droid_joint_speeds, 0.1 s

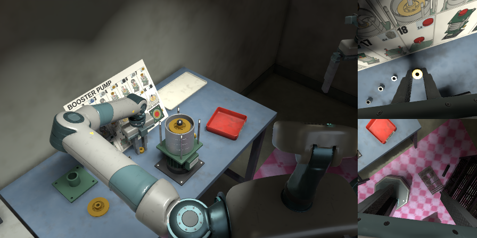R joints 147 55 -114 108 -53 104 -130, 455 -345 419, 1 0 -100, 0 -100 0, 128. L joints 103 47 -124 94 -82 65 75, 631 348 14, 1 0 -100, 53 -85 1, 27. Torso joints 618. Base. Camera -313 318 1088, 71 -10 -69, -14 -99 0

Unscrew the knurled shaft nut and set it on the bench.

[0.00, 0.00, 0.00, 0.00, 0.00, 0.00, 0.00, 0.00, -0.01, 0.00, -0.01, 0.00, -0.02, -0.01, 0.00, 0.70, -0.001, 0.000, 0.000, 0.00]
